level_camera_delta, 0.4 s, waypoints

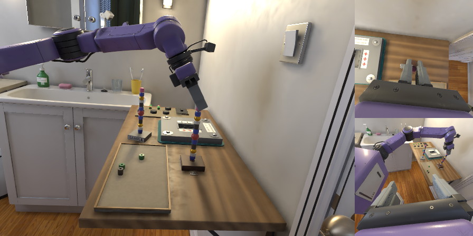R -408 -61 211, 23 50 83, 96 -25 -11, 94. L 83 155 625, 52 85 -1, -1 0 -100, 15. Camera 1216, 3 31 95, 100 -9 0

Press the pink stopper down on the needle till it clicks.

R500500501 L501500501500500500517
